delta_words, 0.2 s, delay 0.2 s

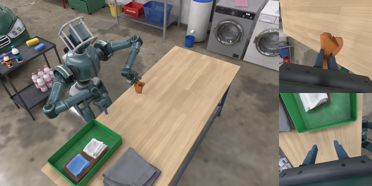R -316 1148 998, 21 96 -16, -77 26 58, 51. L -72 1131 1310, 34 82 45, -50 57 -65, 12. Base. Camera 1350, -3 69 72, 100 4 0

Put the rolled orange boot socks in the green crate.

R away 1 L right 0 close 6 B500430500
